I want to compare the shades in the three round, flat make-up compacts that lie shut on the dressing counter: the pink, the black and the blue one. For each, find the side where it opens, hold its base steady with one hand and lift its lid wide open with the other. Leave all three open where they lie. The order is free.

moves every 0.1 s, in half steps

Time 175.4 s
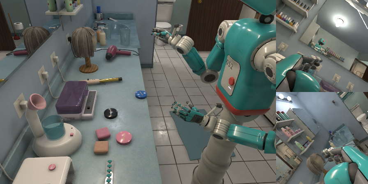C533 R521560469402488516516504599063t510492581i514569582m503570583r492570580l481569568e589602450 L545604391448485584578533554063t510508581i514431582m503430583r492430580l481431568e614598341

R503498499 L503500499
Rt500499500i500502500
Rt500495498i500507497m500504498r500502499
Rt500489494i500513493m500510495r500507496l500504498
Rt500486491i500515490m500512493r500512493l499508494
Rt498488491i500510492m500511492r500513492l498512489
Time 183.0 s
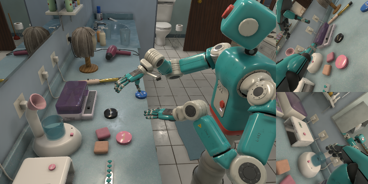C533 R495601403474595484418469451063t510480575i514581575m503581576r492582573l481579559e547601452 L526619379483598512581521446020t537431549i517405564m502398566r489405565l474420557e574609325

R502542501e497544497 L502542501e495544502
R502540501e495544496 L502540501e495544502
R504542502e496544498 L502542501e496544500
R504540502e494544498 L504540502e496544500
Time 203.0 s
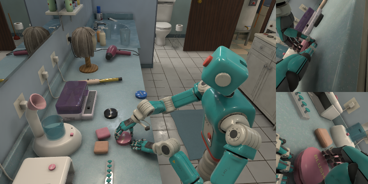C533 R490658400485599494408484465063t508496582i513569582m502568583r492565581l482563571e545648445 L513668387479597514580525446019t537431549i517405564m503399568r489405565l474420557e567655333

Rt500504501i500498501m500496501 Lm499499499
Rt500499500i500500499m500499500r500499500l500501500
Rt500498499i500502499m500502499r500502500l500503499 Lm500499499
Rt500496498i500504498m500504498r500504500l500504498 Lm500499499
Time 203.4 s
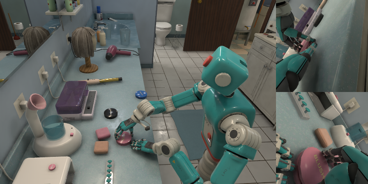C533 R491658400485599494408484465063t508494582i513569582m502570582r492566581l482564570e545648445 L513668387479597514580525446019t537431549i517405564m503398567r489405565l474420557e567655333

Rt501491495i500510494m500509495r500510496l500509494
Rt501492496i500510494m500506497r500509496l500508495
Rt502495498i501507496m501503499
Rt501498499i501502498
Rt500499500
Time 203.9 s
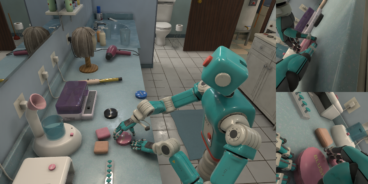C533 R491658400485599494408484465063t510486578i514576579m503577579r491576577l482571566e545648445 L513668387479597514580525446020t537431549i517405564m503398566r489405565l474420557e567655333

Ri500501499
hold
Rt501500500
Ri500502498l500502499
hold
R502500501l499503498
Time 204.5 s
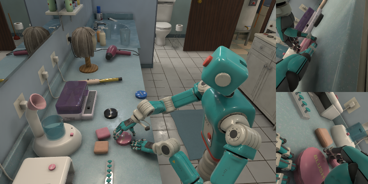C533 R490658400485599494408484465063t510486578i514575580m503577579r491576577l482573565e545648445 L513668387479597514580525446020t537431549i517405564m503398566r489405565l474420557e567655333

R500506500502498496500
R498506499502496496500
R498504499501496498500
R498500499500496500500
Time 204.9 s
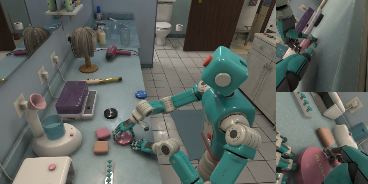C533 R490659400487599495408486463063t510486578i514575580m503577579r491576577l481575563e545647445 L513668387479597514580525446020t537431549i517405564m503398566r489405565l474420557e567655333

R497500501
R497500501501498498500
R500500500
R502500501
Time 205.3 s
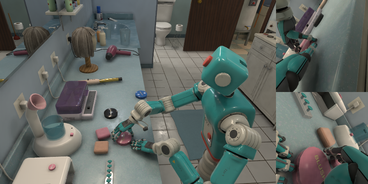C533 R489660399488599495409487461063t510486578i514575580m503577579r491576577l481575563e544647444 L513668387479597514580525446020t537431549i517405564m503398566r489405565l474420557e567655333

R504500502
R504500502
hold
hold
R502498501501494498500 L513500495501500503500
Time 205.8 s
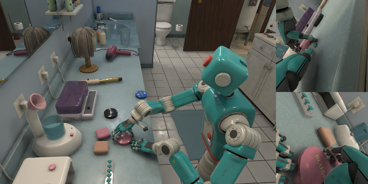C533 R489660400489599495409487461063t510486578i514575580m503577579r491576577l481575563e544647444 L513668387479597514580525446020t537431549i517405564m503398566r489405565l474420557e567655333

R500498500502486496500 L522500489504500506500
R500498500502482496500 L522500489506500511500
R499500502502484496500 L516500492509500515500
L510500496
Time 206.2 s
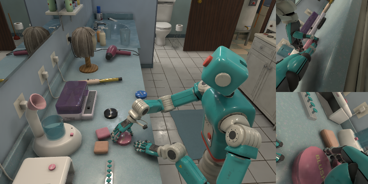C533 R489660400492600495413491451063t510486578i514575580m503577579r491576577l481575563e543645445 L516668385472594519578534448020t537431549i517405564m503398566r489405565l474420557e573656329

hold
hold
Rt500504502i500491503m500494503r500495503l500494504
R504498502500498500500t500505503i500490503l500492506
Ri500494502m500494503r500495503
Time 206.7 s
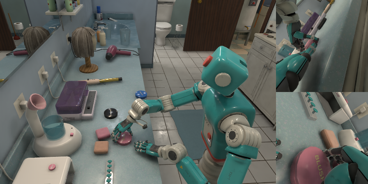C533 R489660400492600495414491450063t510486579i514569582m503572582r492573579l481570567e543645445 L516668384472594519578534448020t537431549i517405564m503398566r489405565l474420557e573656329

Rt500500499i500501500m500495501r500494501
Rm500495500r500494500
Rm500495500l500499501
Rm500495500r500495500l500503499
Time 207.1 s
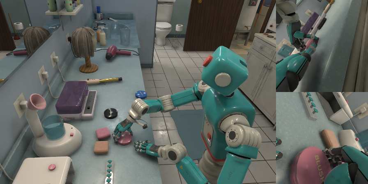C533 R489660400492600495414491450063t510486578i514570582m503565583r492565580l481566569e543645445 L516668384472594519578534448020t537431549i517405564m503398566r489405565l474420557e573656329

Rt500499500i500499500m500495500r500494500
Rt500500501m499500500r500497500l500501500
Rt500507503i500497501m500499500l500499500
Rt500514504i500494502m500498500
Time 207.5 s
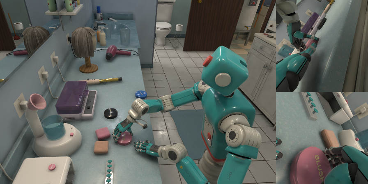C533 R489660400492600495414491450063t510488579i514569582m502565583r492562580l481566569e543645445 L516668384472594519578534448020t537431549i517405564m503398566r489405565l474420557e573656329

Rt500516503i500491502m500495500l500502499
Rt499512502i500488503m500492500r500497500l500504498
Rm501491500
R503500499t498510501l500499500
Rt498510501
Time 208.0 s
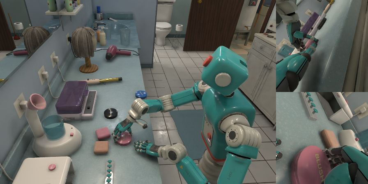C533 R489660400492600495414491450063t511491580i514570582m503566583r491562580l482569567e543645445 L516668384472594519578534448020t537431549i517405564m503398566r489405565l474420557e573656329

R504500500500502500500
R507500499500510500500t498509501i499487503l500498501
R512500498502518501500
R516500498502522501500
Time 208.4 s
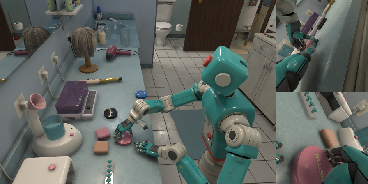C533 R490660399492600496411491456063t510491580i514570582m503566583r491562580l482565570e544646444 L516668384472594519578534448020t537431549i517405564m503398566r489405565l474420557e573656329

R515500500500520500500t498509501l500498501
R511500500
R504500500500504500500
hold
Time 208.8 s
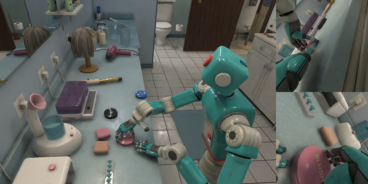C533 R491660399492600496407491464063t510491580i514570582m503566583r491562580l482563571e544647444 L516668384472594519578534448020t537431549i517405564m503398566r489405565l474420557e573656329

Rt497508501r501497501l500499500
hold
L499500502
L494498504
